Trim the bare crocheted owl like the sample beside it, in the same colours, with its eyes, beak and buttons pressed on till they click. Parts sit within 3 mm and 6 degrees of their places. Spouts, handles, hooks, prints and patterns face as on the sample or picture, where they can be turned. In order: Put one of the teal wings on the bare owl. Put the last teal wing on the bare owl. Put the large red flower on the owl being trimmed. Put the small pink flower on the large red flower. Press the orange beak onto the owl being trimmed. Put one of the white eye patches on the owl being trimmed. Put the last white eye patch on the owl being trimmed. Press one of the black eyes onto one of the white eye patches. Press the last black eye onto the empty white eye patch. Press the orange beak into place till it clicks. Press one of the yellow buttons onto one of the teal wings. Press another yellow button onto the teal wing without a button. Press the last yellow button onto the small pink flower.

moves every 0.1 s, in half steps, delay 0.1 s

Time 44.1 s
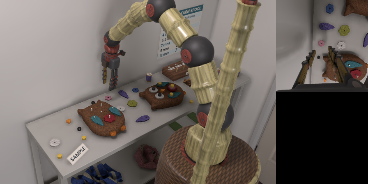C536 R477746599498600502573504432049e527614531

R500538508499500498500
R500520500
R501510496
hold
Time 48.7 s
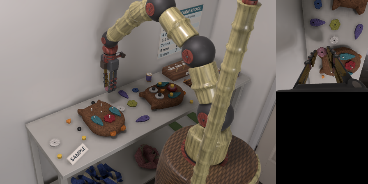C536 R479739581499600501567501425038e530600518

R513492383498496499500
R513498385
R511500391498498499500
R510504401
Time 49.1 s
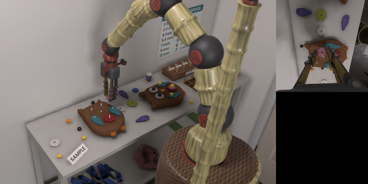C536 R481738558500600501568501427038e532592505

R510504415498498499500
R508506438
R506508458
R504508478
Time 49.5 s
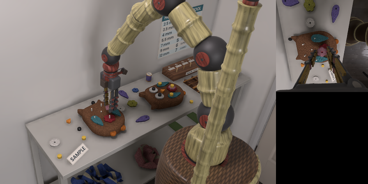C536 R482740542500600501569501428038e532589499

R505504491
R503500497
hold
hold
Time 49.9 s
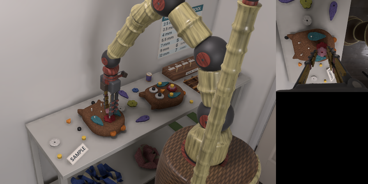C536 R483741540500600500569500428038e532589499

R502496501
hold
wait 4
R504498501
hold
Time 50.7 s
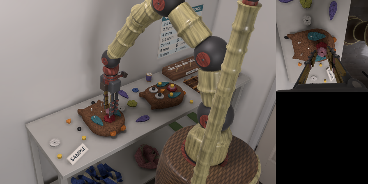C536 R483741540500600500569500428038e532589499

R504498501
hold
hold
R502502501
R502508501
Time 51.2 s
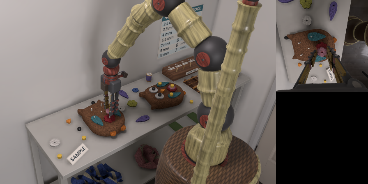C536 R483742541500600500569500428038e532590499

R502516501
R504520501
R504520501
R502516501
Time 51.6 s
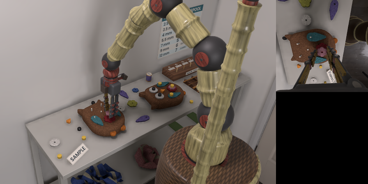C536 R483746541500600500569500428038e530592501

R502516499
R502516499
R502516499
R502512501
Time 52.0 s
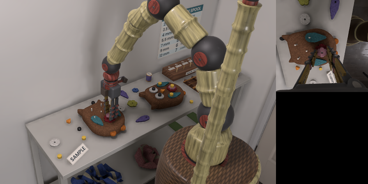C536 R483750541500600500569500428037e528594502

R502508501
R502502501
hold
R502498499
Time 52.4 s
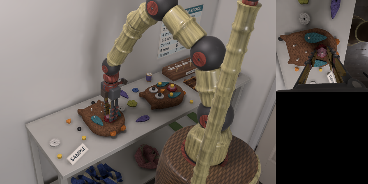C536 R483751541500600500569500428037e528595503

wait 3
R502496501500498500507
hold
R502496501500500500500
hold
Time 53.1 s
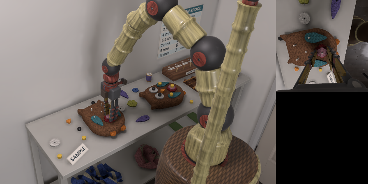C536 R483751541500600500570500428037e528595503

hold
hold
hold
hold
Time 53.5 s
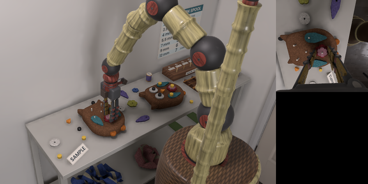C536 R483751541500600500569500428044e528595503

R502488499500500500495
R501476498
R494456500501502502500
R482444503503506503500
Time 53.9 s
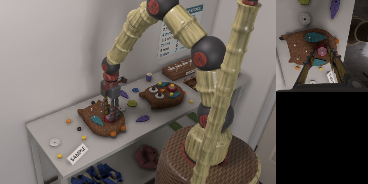C536 R483749541500600500569500428044e528594502

R463442506506516508500
R445454509509526513500
R436468511509532519500
R438480511508534521500
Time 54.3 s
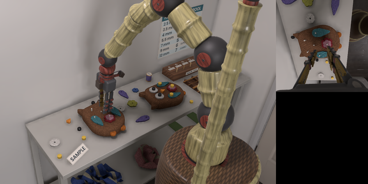C536 R472738542492599507556510418039e531589497

R443486508508534521500
R445488509506534521500
R446492507505534520500
R445494509501536519500
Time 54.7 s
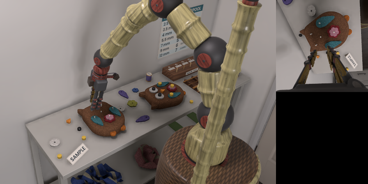C536 R462736544482597514536519409039e530589495

R443498508496536513500
R443500508490536507500
R446504507485536500500
R448506508485536496500
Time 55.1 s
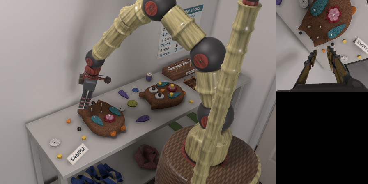C536 R450737546478597515510517402039e525592495

R448512506484534491500
R450516506482534489500
R453526505483532487500
R457534506486530485500
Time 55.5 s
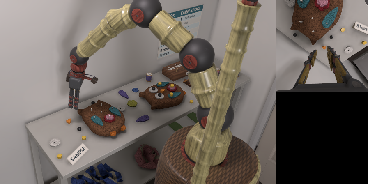C536 R437741547490599506484505401039e512603501

R465542504487526486500
R474546503491522489500
R487544500494516492500
R496536501
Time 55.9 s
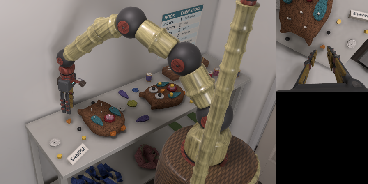C536 R431751548500600500468500405039e502616505

R500520500
R502508501
R502500501
hold
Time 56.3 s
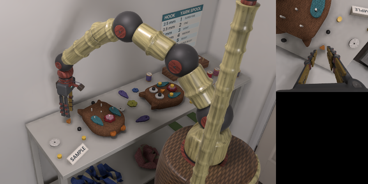C536 R431754548500600500467500405039e501618506

hold
Re490500507
hold
hold
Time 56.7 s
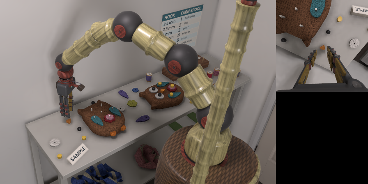C536 R431754548500600500468500405039e501618506

hold
R504504499
R504516499
R502536499
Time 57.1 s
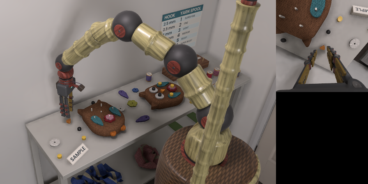C536 R431756548500600500468500405039e500619506

R501550498
R502554499500502500500
R504544501
R504526501
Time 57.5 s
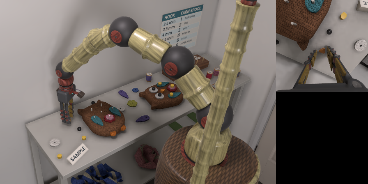C536 R431766548501600500467500406039e497626508

R504512499
hold
hold
R502496499500500500461
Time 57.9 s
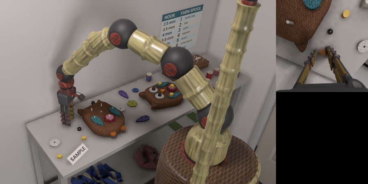C536 R431768548500600500467500406039e497627508

R502492499
hold
hold
hold
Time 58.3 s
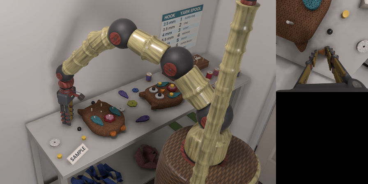C536 R431767548500600500467500406026e497626508

hold
hold
hold
hold
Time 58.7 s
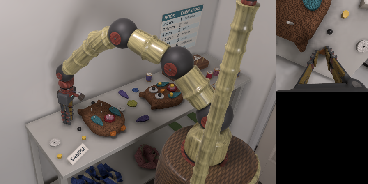C536 R431767548500600500467500406026e497626508

R502486501
R504474501
R504454501
R506436500
R512416501
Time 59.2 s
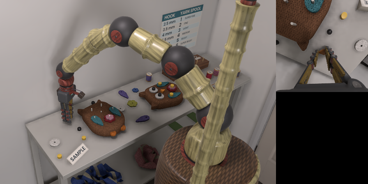C536 R431762548500600500467500406026e499621507

R520406504499504502500
R526422503501516504500
R526444503502530507500
R526466503504536507500
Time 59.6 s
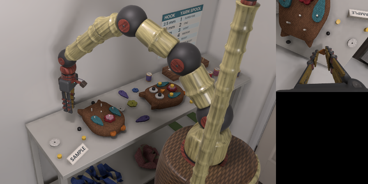C536 R435746548498600501460500408026e507609504

R524470505504538509500
R526476503504538509500
R528478504504538509500
R528482504502538509500
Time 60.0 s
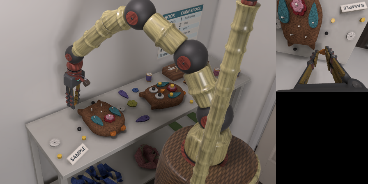C536 R439741549492600505437499422026e513602502

R526484503501538511500
R526488503501538511500
R528488504501538511500
R528490504499538510500
